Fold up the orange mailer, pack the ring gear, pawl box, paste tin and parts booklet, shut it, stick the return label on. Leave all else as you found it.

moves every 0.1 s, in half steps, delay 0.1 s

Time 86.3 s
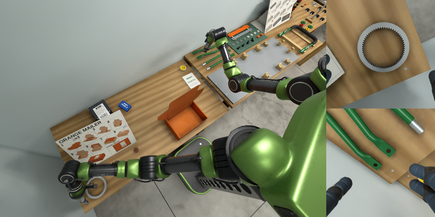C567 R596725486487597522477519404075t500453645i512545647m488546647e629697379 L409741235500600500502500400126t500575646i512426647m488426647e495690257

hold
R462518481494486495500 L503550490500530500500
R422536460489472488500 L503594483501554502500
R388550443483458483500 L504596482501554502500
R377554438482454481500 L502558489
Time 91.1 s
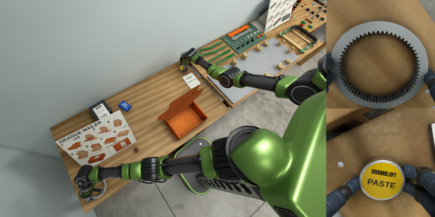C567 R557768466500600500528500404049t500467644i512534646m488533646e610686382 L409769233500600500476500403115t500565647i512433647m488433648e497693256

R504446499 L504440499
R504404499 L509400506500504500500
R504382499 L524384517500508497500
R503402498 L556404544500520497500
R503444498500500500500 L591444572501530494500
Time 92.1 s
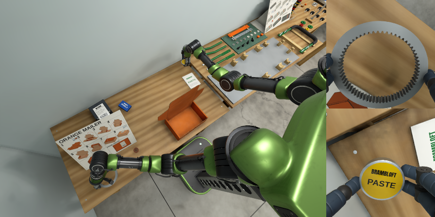C567 R557750466500600500528500404049t500468644i512534646m488533646e613691378 L428749249502600501454502411115t500565647i512433647m488433648e523709262

L631488600501544502500
L633486599500542503500
L634486598498542501500
L636484597498540501500
L635484595498540501500
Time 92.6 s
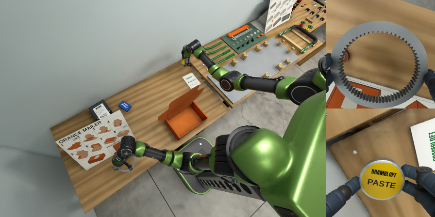C567 R557750466500600500528500404049t500468644i512534646m488533646e613691378 L456746272501600500427501432115t500565647i512433647m488433648e549716263

L635484593500540503500
L635484593501540502500
L637484591500540500500
L637484591500540500500
L636486590500542500500
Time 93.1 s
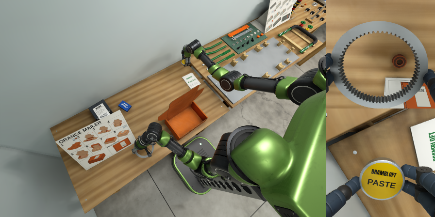C567 R558750466500600500528500404049t500468644i512534646m488533646e613691378 L484743291499600499411498455115t500565647i512433647m488433648e568717255

L637488589502542499500
L638492586500544497500
L639494587500546497500
L637496589499548498500
L638500590500548500500
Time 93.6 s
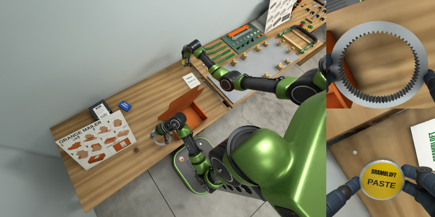C567 R558750466500600500528500404049t500468644i512534646m488533646e612691378 L511740310497600498401497483115t500565647i512433647m488433648e570715243

L637502591500548500500
L638506593500546500500
L636508594500544497500
L635508595502544496500
L633510599503542493500
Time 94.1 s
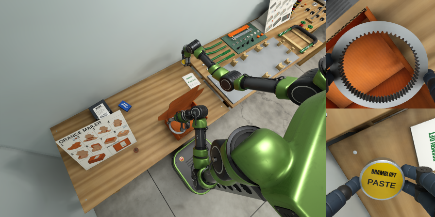C567 R557750466500600500528500404049t500468644i512534646m488533646e612691378 L539740328495600498401496516115t500565647i512433647m488433648e561716245

L626514597503540493500
L599536579503532493500
L567562555503522493500
L534586530
L515600511
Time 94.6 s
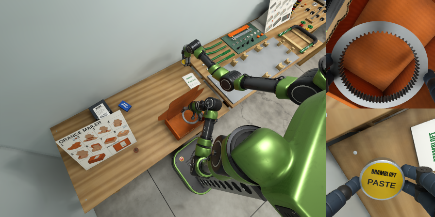C567 R558750466500600500528500404049t500468644i512534646m488533646e612691378 L560744345498600499408498539115t500565647i512433647m488433648e560717259

L504596502
L500584497
L502564499
L502548499
L502528499
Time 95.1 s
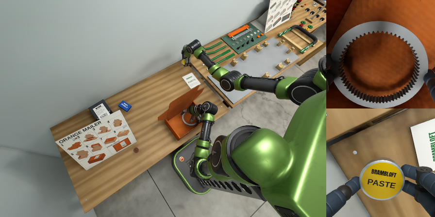C567 R558750466500600500528500404049t500468644i512534646m488533646e613691378 L563764347500600500409500542115t500565647i512433647m488433648e560717256

L500514497t500477503i500521503m500520503
Lt500492502i500507502m500507502
Lt500501500i500499500m500499500
Lt500502500i500498500m500498500
Lt500503500i500497500m500497500
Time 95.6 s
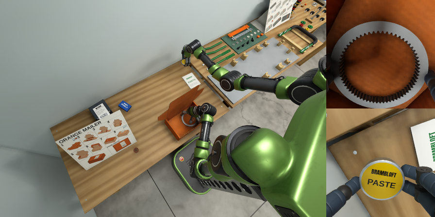C567 R558750466500600500528500404049t500468644i512534646m488533646e613691378 L563768347500600500409500542117t500566646i512432647m488433647e559717256

Lt500502501
Lt500503501
Lt500503500i500499500m500499500
Lt500503499i500498500m500498500
hold
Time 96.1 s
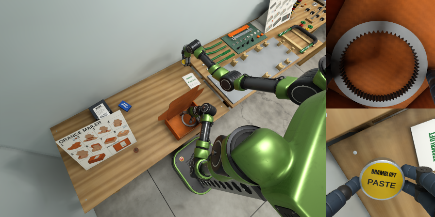C567 R558750466500600500528500404049t500468644i512534646m488533646e613691378 L563768347500600500409500542126t500572647i512428647m488428647e559717256

Lt500502499
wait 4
R498496497 L499498498
hold
hold
hold
L500500497
hold
hold
L500472497
L502440499
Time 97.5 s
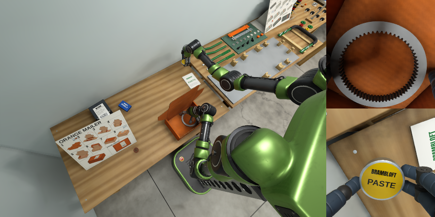C567 R557749466500600500528500404049t500468644i512534646m488533646e612691378 L563767347500600500409500542126t500574646i512427647m488427647e559717255

L500398500
L499372496t500496500i500504500m500503500
L487368472499502506500t500489500i500511500m500511500
L473380445495506511500t500489499i500511499m500510499
Rt500528491i500473492m500476493 L446408418490506514500t500495500i500503500m500503500
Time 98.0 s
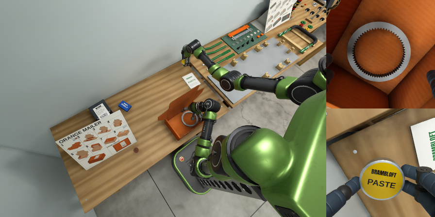C567 R557749466500600500528500404049t500468644i512534646m488533646e612691378 L562749347499600501409499542120t500569646i512432648m488432648e560717258

L421432404488504514500t500492502i500505501m500504501
L399450397484498512500t500498500i500502500m500502500
L387460401481494508500t500491501i500506501m500506501
L381466406479490505500t500481500i500514501m500514501
L376470409478488504500t500502499i500500499m500500499
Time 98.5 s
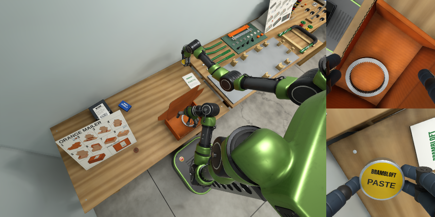C567 R557749466500600500528500404049t500467644i512534646m488533646e612691378 L546734329492599493410496544101t500559647i512440648m488440648e559716247

L370472418478488501500
L364474427481486501500
L358478442484488502500t500505499
L352482461488488504500
L347488486491492504500i500499500
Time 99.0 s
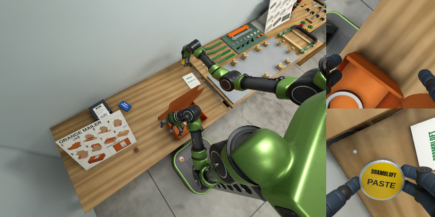C567 R557749466500600500528500404049t500467644i512534646m488533646e612691378 L520728313493597479407501536102t500560646i512441647m488441647e565716247

L346494512495496506500
L353502542497504507500
L363508566500508507500
L378514590503512505500
L390520608505516504500
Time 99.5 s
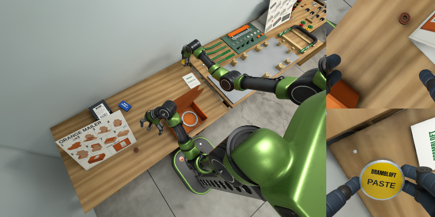C567 R557749466500600500528500404049t500467644i512534646m488533646e612691378 L490727316492596474406501535103t500561645i512440647m488440647e557717265

L404524620508518501500
L414526628508518501500
L421528633510516500500
L425530635510516500500
L420534631509514499500
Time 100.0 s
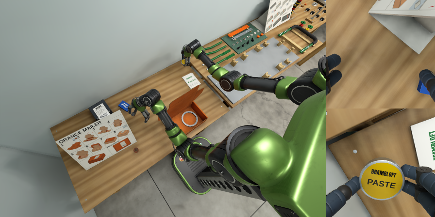C567 R557749466500600500528500404049t500467644i512534646m488533646e612691378 L469732339489597479410499545104t500561645i512440647m488440647e542713282

L413538622507512500500
L399546607
L393556591501508502500
L400578577497512502500
L419594563491516504500
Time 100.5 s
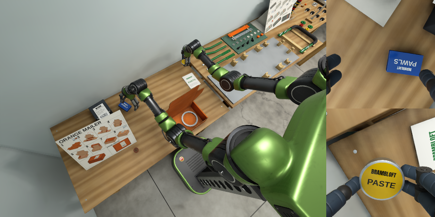C567 R557749466500600500528500404049t500467644i512534646m488533646e612691378 L453740362488598482414499551104t500561645i512440647m488440647e528702299

L450578541492514503500
hold
hold
hold
hold
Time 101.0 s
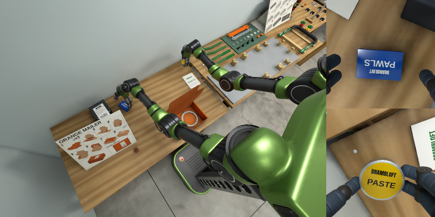C567 R557750466500600500528500404049t500467644i512534646m488533646e613691378 L440754372486597478418501557104t500561645i512440647m488440647e519693308

hold
L500524500500498500500
L498546501500496500500
L500560500
L500556500
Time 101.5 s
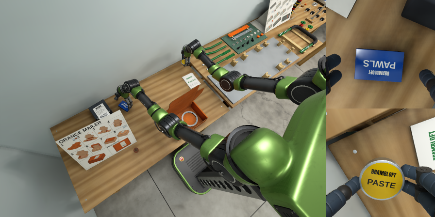C567 R557749466500600500528500404049t500467644i512534646m488533646e612691378 L439757372486597479418500557104t500561645i512440647m488440647e519692309

L502548499501498502500
L503540498
L503526498
hold
hold
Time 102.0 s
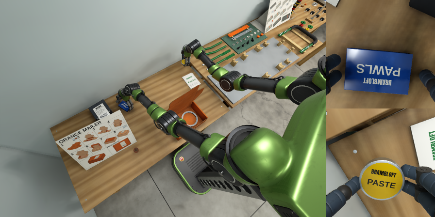C567 R557749466500600500528500404049t500467644i512534646m488533646e613691378 L439767372486597478417500555104t500561645i512440647m488440647e517689311

Lt500495500i500504500m500504500
Lt500488500i500512500m500512500
Lt500488500
Lt500488500i500512500m500512500
Lt500496500i500503500m500503500
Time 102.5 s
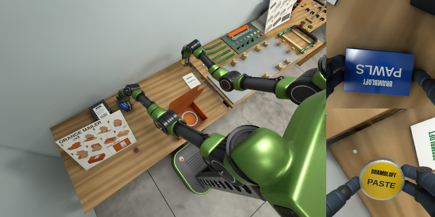C567 R557749466500600500528500404049t500467644i512534646m488533646e612691378 L439768372486597479417500555085t500551645i512449647m488448647e517689311

Lt500485499i500511500m500511500
Lt500473497i500520499m500520499
Lt500468494i500526497m500525498
Lt500470495m500526498
Lt500468494i500530497m500529497
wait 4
L502496496
hold
hold
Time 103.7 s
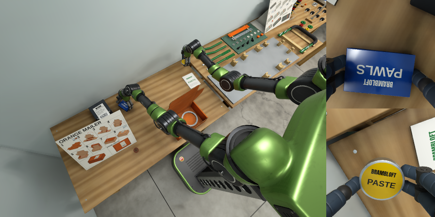C567 R557749466500600500528500404049t500467644i512534646m488533646e612691378 L439768372486597479417500555078t500546645i512451647m488450646e517689311

hold
L503492498t500476496i500522498m500522498
L503486498t500492500i500508500m500507500
L503482498t500501500i500499500m500499500
L502478499t500502500i500498500m500498500
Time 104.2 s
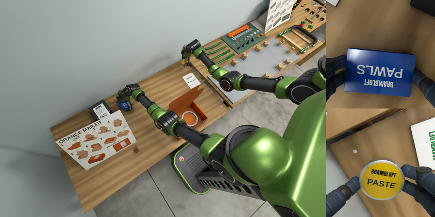C567 R557749466500600500528500404049t500467644i512534646m488533646e612691378 L439767372486597479417500555080t500548645i512450647m488450646e517690311

L503474498t500502500i500497500m500497500
L502466499t500503500i500496500m500496500
L503458498t500514500i500489500m500489500
L503452498t500512500i500492500m500492500
L502450496t500508500i500496500m500496500
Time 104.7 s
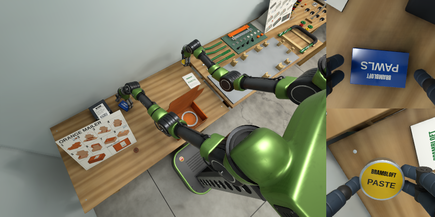C567 R557749466500600500528500404049t500467644i512534646m488533646e612691378 L439762372485597479417500555092t500554645i512444647m488444647e518691309

L502450499
L502464499
hold
hold
hold
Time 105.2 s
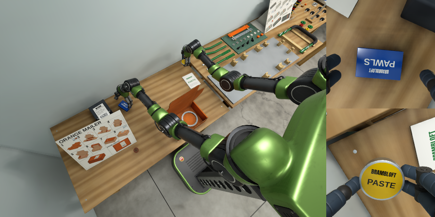C567 R557749466500600500528500404049t500467644i512534646m488533646e612691378 L440754372485597479417500555105t500562645i512440647m488440647e519692308

L500520497
L499544498
L499558498
L500556500
L502550499
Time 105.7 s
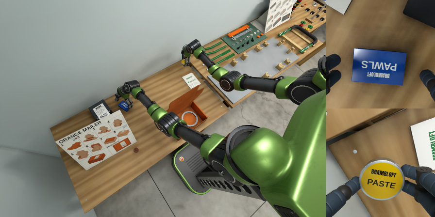C567 R557749466500600500528500404049t500467644i512534646m488533646e612691378 L439759372486597478417500555105t500562645i512440647m488440647e518691309

L503540498
L503526498
Rt500528492
hold
Lt500495500i500504500m500504500
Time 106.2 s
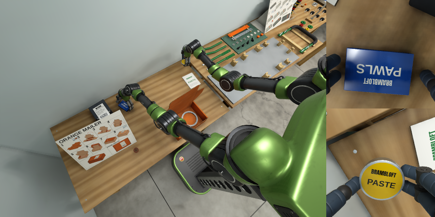C567 R557749466500600500528500404049t500467644i512534646m488533646e613691378 L439767372486597479417500555105t500562645i512440647m488440647e517689311

Lt500487500i500511500m500512500
Lt500487500i500512500m500512500
Lt500488500i500511500m500512500
Lt500494500i500505500m500505500
Lt500493500m500504500
Lt500481499i500513500m500513500
Lt500469495i500523498m500523498
Lt500467494i500526497m500526497
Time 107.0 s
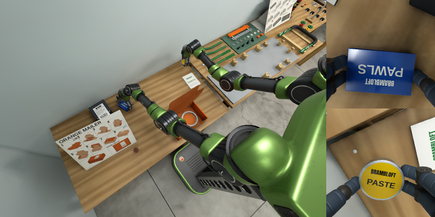C567 R557749466500600500528500404049t500467645i512534646m488533646e612691378 L439767372486597479417500555080t500548645i512451647m488451646e517689311

Lt500467494i500528497m500529497
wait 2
L502492496t500483499i500514500m500515500
L502486496t500499500i500500501m500500501
L503482498t500501500i500499500m500499500
L502480499t500503500i500498500m500498500
L502474499t500503500i500497500m500497500
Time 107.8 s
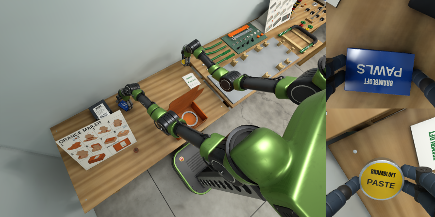C567 R557749466500600500528500404049t500467645i512534646m488533646e613691378 L439766372485597479417500555083t500548645i512449647m488449647e517690311

L502468499t500510500i500493500m500493500
L502460499t500513500i500490500m500490500
L502454496t500509501i500494500m500494500
L502450496t500504500
L502450496
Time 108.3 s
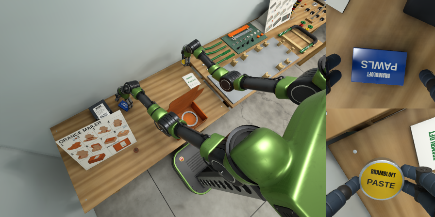C567 R557749466500600500528500404049t500467645i512534646m488533646e612691378 L439759372485597479417500555104t500561645i512440647m488440647e518691309

L502462499
hold
hold
hold
hold
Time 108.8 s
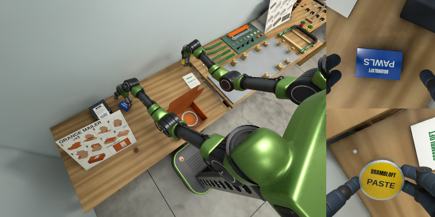C567 R557749466500600500528500404049t500467645i512534646m488533646e612691378 L439753372485597479417500555104t500561645i512440647m488440647e519692309

L500522497
L500544497500498500500
L500558497
L502556499
L502550499
L502540499
